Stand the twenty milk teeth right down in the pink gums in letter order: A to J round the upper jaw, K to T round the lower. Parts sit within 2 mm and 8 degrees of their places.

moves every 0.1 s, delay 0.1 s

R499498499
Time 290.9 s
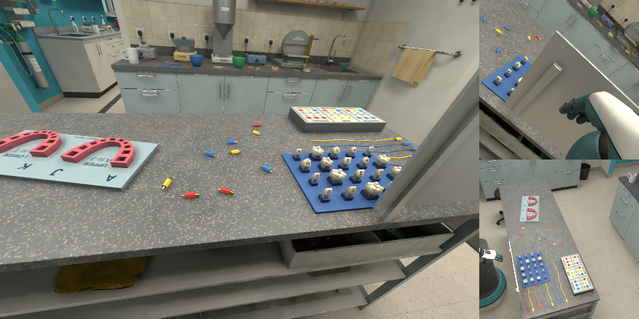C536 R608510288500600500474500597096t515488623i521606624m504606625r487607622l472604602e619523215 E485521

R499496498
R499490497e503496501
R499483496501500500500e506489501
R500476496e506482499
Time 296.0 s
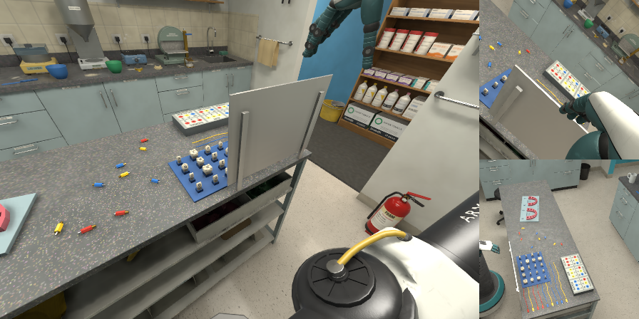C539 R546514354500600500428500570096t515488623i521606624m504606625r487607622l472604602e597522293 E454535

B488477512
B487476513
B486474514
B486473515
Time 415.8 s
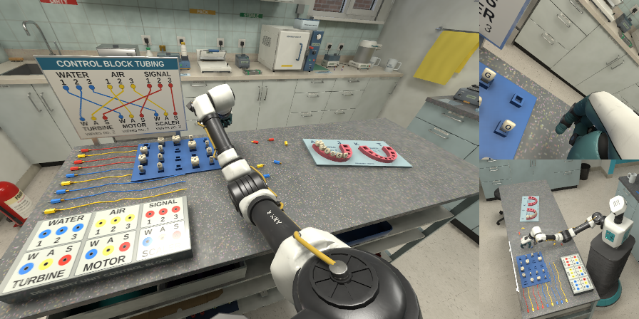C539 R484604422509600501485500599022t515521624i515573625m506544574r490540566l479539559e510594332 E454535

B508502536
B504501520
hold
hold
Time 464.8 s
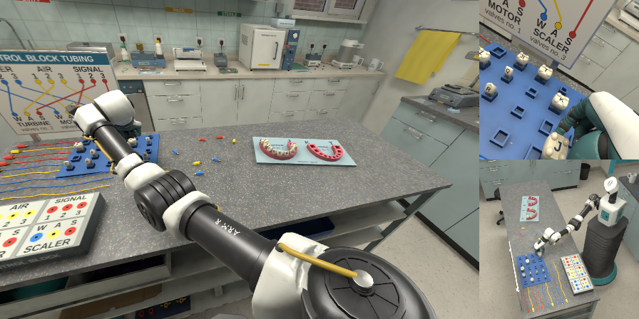C539 R401602391483598494470500595017t515523624i516566625m506544565r490541557l479540553e467577312 E454535

R547493502500488499500m500501498r499501499
R553495502500486499500
R555496502500486500500
R556496502499486500500
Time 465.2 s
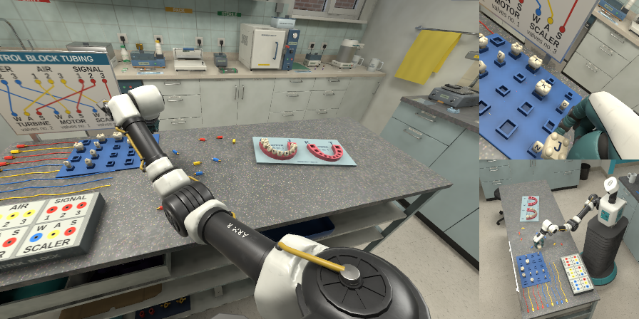C539 R420599393485599492454500589017t516523624i516566625m506545563r490542556l478541551e478590317 E454535

R556496503499485500500
R555496503499485500500
R556497503499486500500
R556498503499486500500
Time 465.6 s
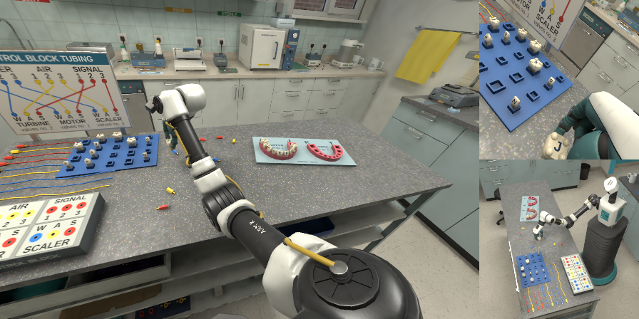C539 R444598394486598489436500577017t516523624i516566625m506545562r490542556l478541551e498598325 E454535

R556498503500486500500
R555498503500486500500
R555498503499486500500
R556499503499486500500
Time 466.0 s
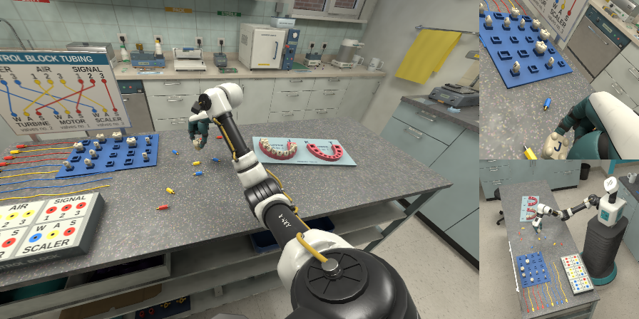C539 R468598396490599487422500562017t516523624i516566625m506545562r490542556l478541551e525598333 E454535

R556499503499486501500
R556499503499486501500
R555500503499486500500
R555500503500486500500
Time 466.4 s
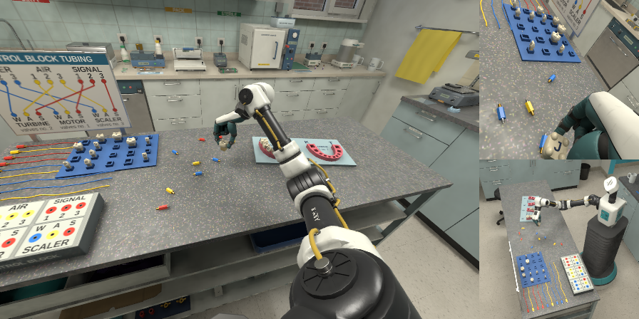C539 R492598397493599484410500544017t516523624i516566625m506545562r490542556l478541551e553588334 E454535

R555500503500486500500
R555501502500486500500
R551501502499487500500
R546500502500489500500
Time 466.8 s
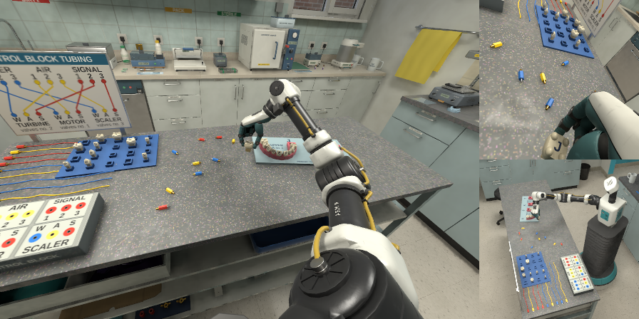C539 R515600399496599483403500524017t516523624i516566625m506545562r490542556l478541551e567576332 E454535

R536500500500491500500
R527500499500493499500
R517500499500495499500
R510499498500497500500
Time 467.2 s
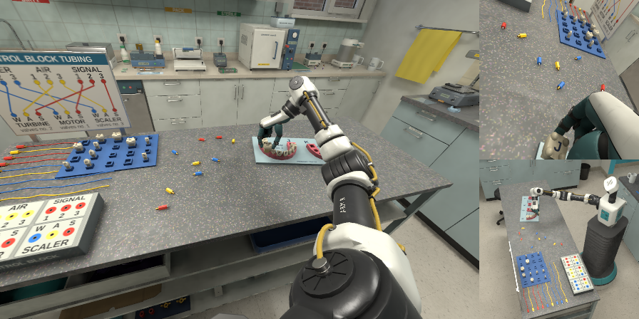C539 R532600401498598483400500510017t516523624i516566625m506545562r490542556l478541551e567572333 E454535

Rt503517496r500501500
Ri501485496
R500498497500500499500
hold
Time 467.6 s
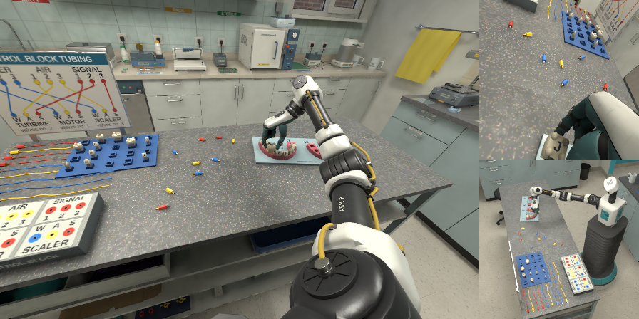C539 R535601401498598483400500507017t517523624i515566625m506545562r490543556l478541551e567572333 E454535

hold
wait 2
Rt500516496
R499498497
hold
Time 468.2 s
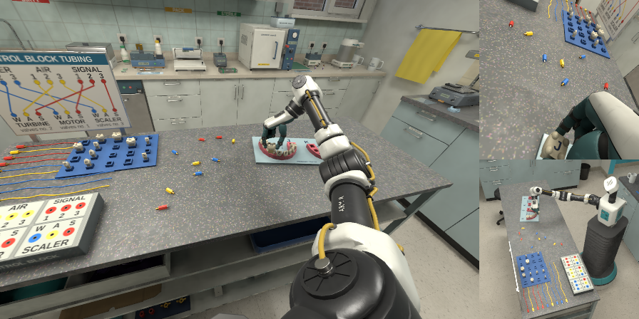C539 R535601401499598482400500507017t517524624i515566626m506545562r490543556l478541551e567572333 E454535

hold
hold
B500498500
B500492500
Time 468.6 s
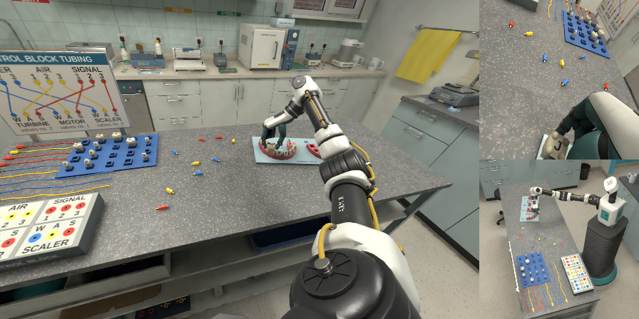C539 R535601401499598482400500507017t517524624i515567626m506545562r490543556l478541551e567572333 E454535

Rt499516496i503483495 B499483500
B499474500
B499466500
B499461500
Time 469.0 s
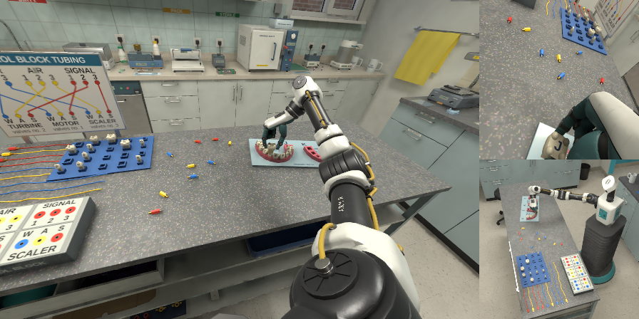C539 R535601401499598483400500507017t515524624i515567626m506545562r490543556l478541551e566572333 E454535

B498458501
B498457501
B498457500
B499460500
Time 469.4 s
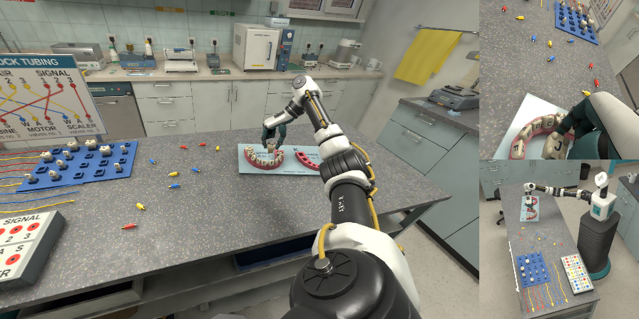C539 R535601401499598482400500507017t515524624i515567626m506545562r490543556l478541551e565572332 E454535

B499465500
B499472500
B499480500
B499489500
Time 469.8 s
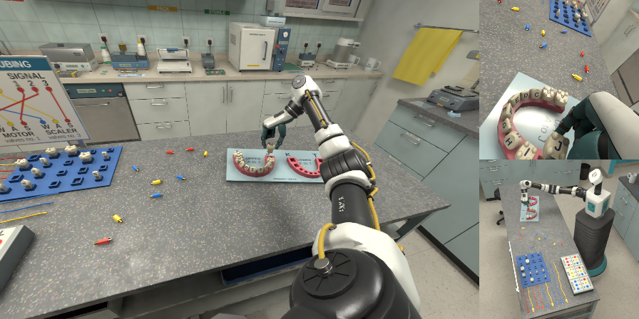C539 R534601400499598482400500507017t515524624i515567626m506545562r490543556l478541551e565572332 E454535

hold
hold
hold
hold
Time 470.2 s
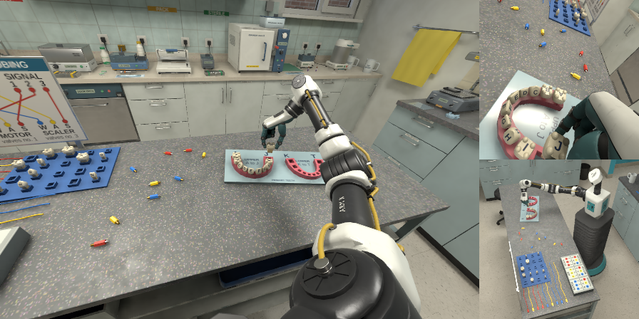C539 R534600400499598483400501507017t515524624i515567626m506545562r490543556l478541551e567572334 E454535

hold
hold
hold
hold
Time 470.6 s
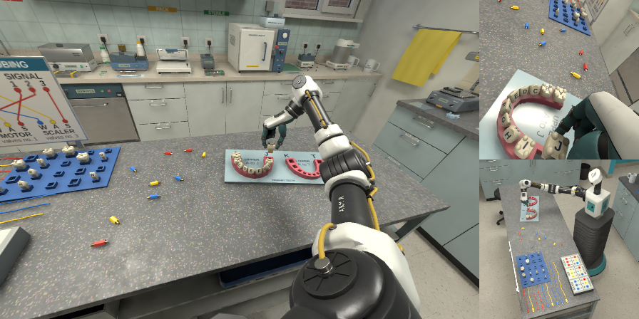C539 R535601401499598482400500507017t515524624i515567626m506545562r490543556l478541551e566572333 E454535

R500507497
R501516497
R501515497
R501507498
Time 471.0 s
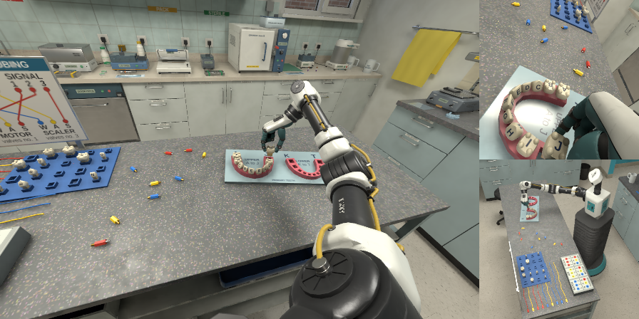C539 R535606400499598482400500507017t515524624i515567626m506545562r490543556l478541551e568573332 E454535

hold
hold
R499498497
hold
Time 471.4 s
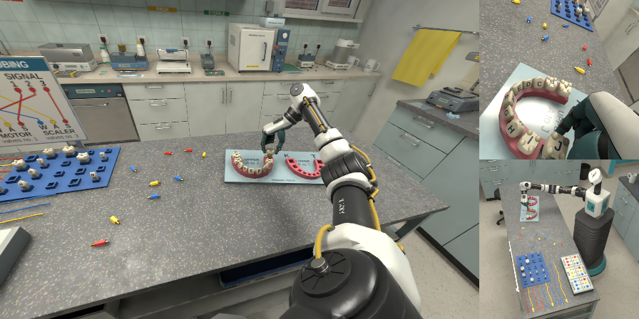C539 R535607401499598482400500507017t515524624i515567626m506545562r490543556l478541551e568574332 E454535

hold
R500500497
R500503497
R500504498
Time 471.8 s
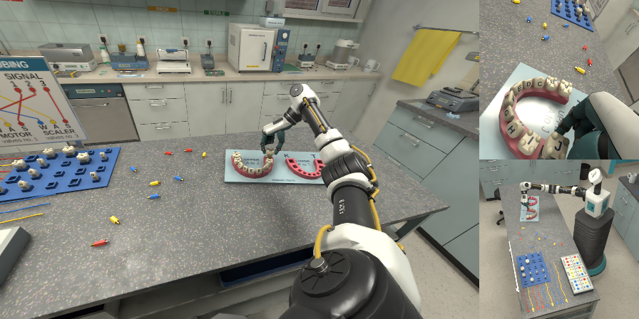C539 R535608400499598482400500507017t515524624i515567626m506545562r490543556l478541551e568574332 E454535

R500504498t502516496
R500503497
R500503497
R500503498
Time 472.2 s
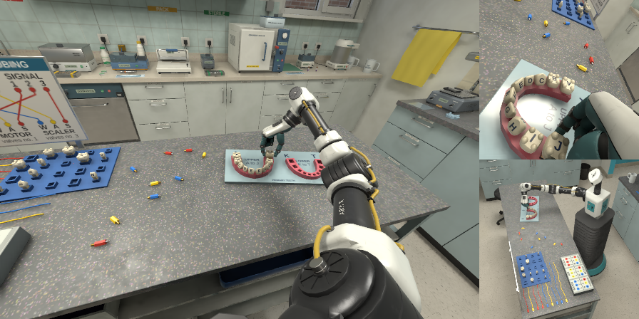C539 R535610400499598482400500507017t516524624i515567626m506545562r490543556l478541551e568575332 E454535

R500504498
R500504497
R500504497
R500504497
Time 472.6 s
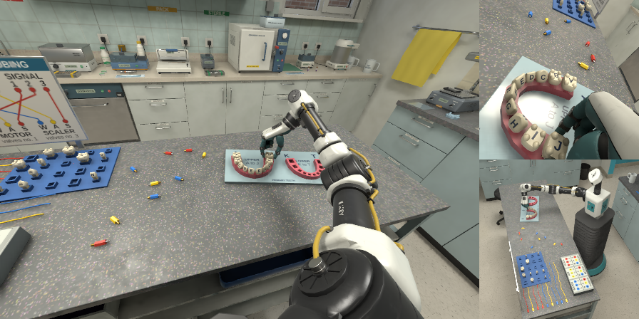C539 R535613400499598482400500507017t516524624i515567626m506545562r490543556l478541551e568575332 E454535

R500503497
R500501498
hold
hold
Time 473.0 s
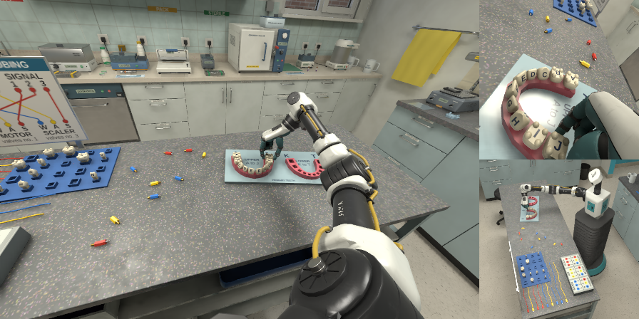C539 R535614401499598482400500507017t516524624i515566626m506545562r490543556l478541551e568576332 E454535

Rt501515497i502484496
R500498498t500507498i501492498
R500497497t500499500i500501500
R500495497t500498500i500502500
R500491498t500496500i500504500
R498485498t500491500i500511500m500499503r500499502l500499501
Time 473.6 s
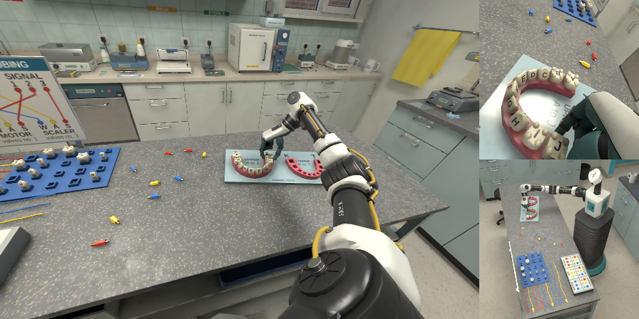C539 R535614400499598482400500507020t516522624i515568626m506545562r490543556l478541551e568576331 E454535

R496480498500501500500m500498507r500497504l501497503
R489480498500502500500t499497500i500507500m500499508r500498506l500498505
R481483499500504500500i500501500m500499507r500499503l500499503
R469487500500507500500m500500505r500500502l500500502
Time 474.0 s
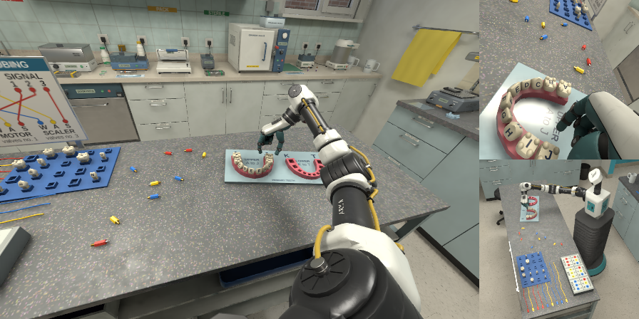C539 R532607401499598482400500509032t516514624i515579626m506543568r490540560l479539554e567574333 E454535

R459490502499510500500r500500502l501500502
R452494502499511501500m500501502
R449496503500512501500r500500502
R448496502500513500500r500500502l500500502
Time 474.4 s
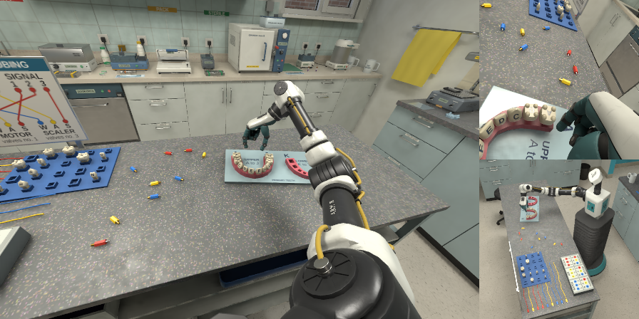C539 R516603402496598481402500522030t515516624i515578626m506543573r490540563l479539557e560579334 E454535

R447497501499513500500r500500502
R447497501499512501500r500500502
R447498500500512501500
R448498499500512500500
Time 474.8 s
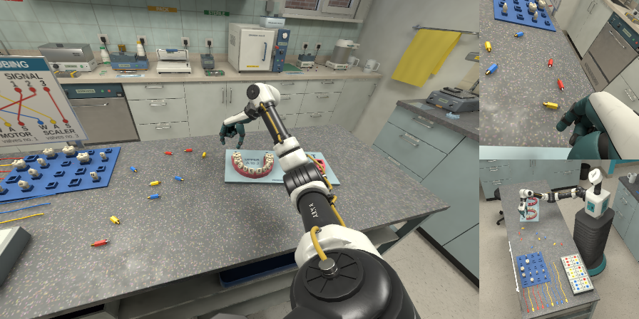C539 R493603403492598481408500540030t515516624i515578626m506544574r490540565l478539559e544587336 E454535

R448498498500512500500
R448499497500512501500
R448499496500513501500
R447499495500513500500
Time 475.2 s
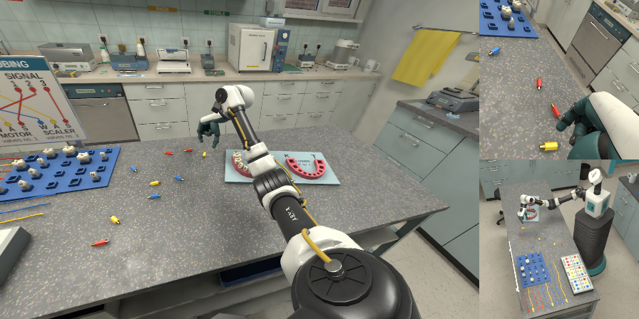C539 R470603403488598482417500556030t515516624i515578626m506544574r490540566l478539559e525593335 E454535

R447500493500512500500
R448501492500512501500
R448501492500513501500
R449501492500512500500
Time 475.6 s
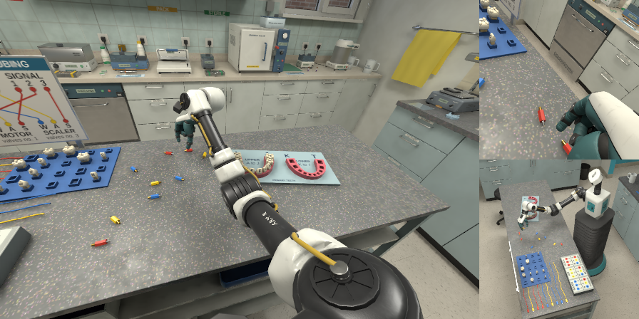C539 R447603401484597483429501570030t515516624i515578626m506544574r490540566l478539559e503594330 E454535

R448501491500512500500
R448502490500512501500
R450502489501512501500
R454502489501512501500
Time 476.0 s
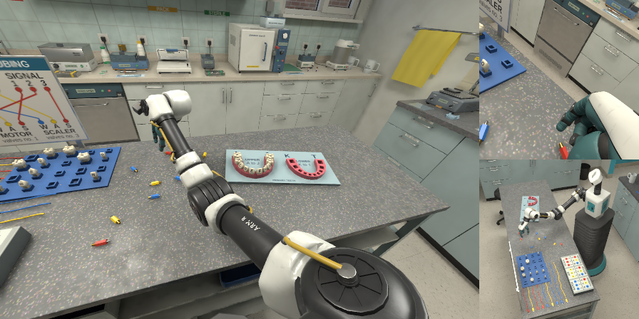C539 R424605398480597485443501582030t515516624i515578626m506544574r490540566l478539559e485590322 E454535

R459502490500510501500
R467502492500508501500
R475501494501506500500
R484500495501504500500
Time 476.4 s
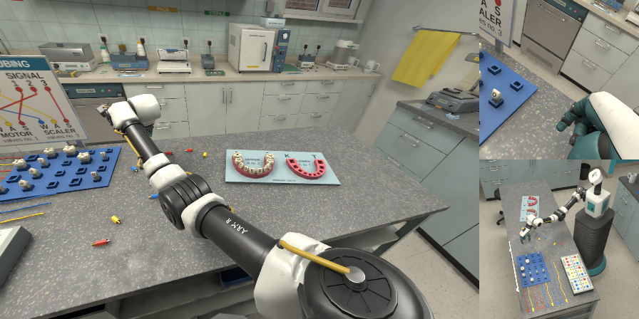C539 R406606395477597488456501590030t515516624i515578626m506544574r490540566l478539559e474582316 E454535

R491498497500503501500
hold
R500498498
hold
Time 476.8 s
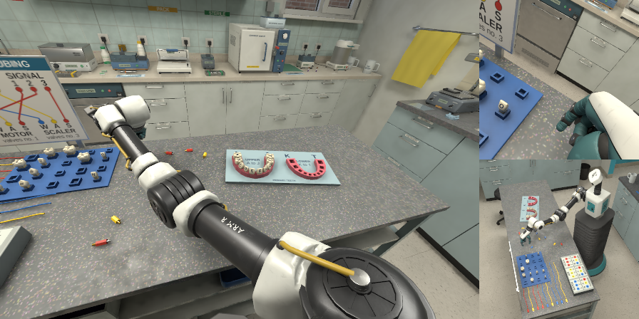C539 R401607394476596489460501592030t515516624i515578626m506544574r490540566l478539559e471579315 E454535

hold
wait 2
R500498499
R501498500
hold
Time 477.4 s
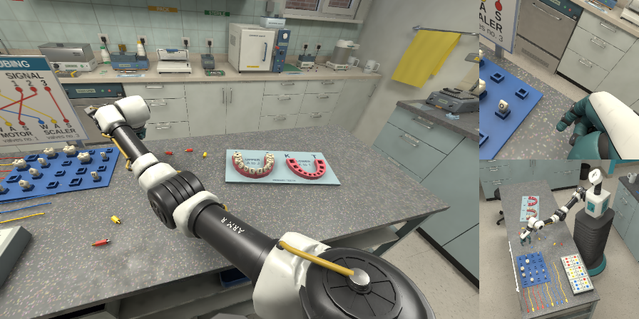C539 R401607394476596489460500592030t515516624i515578626m506544574r490540566l478539559e471579315 E454535

hold
hold
B501503499
B505510497
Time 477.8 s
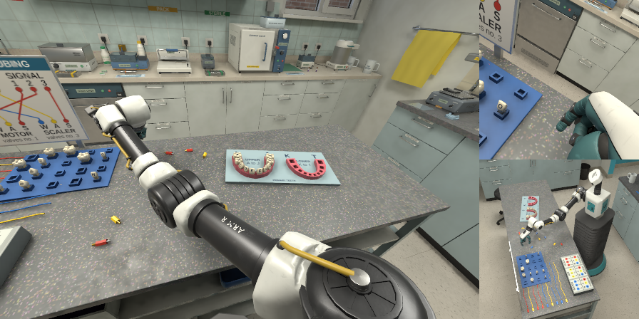C539 R401607394476596489460500592030t515516624i515578626m506544574r490540566l478539559e471579315 E454535

B511521494
B517532490
B521541487
B525548485
